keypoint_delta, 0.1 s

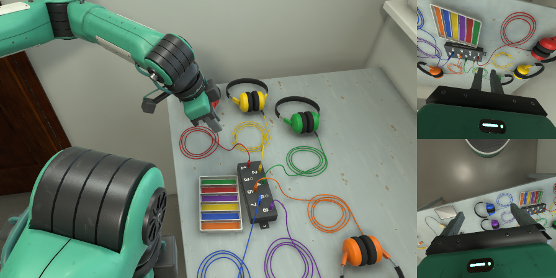R -75 427 120, 0 100 0, -8 0 100, 110. L 17 586 527, 42 91 6, -14 -1 99, 18. Camera 764, 0 77 63, 100 0 0

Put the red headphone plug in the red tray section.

R500500500500500500500500500 L514543478523488503524488504
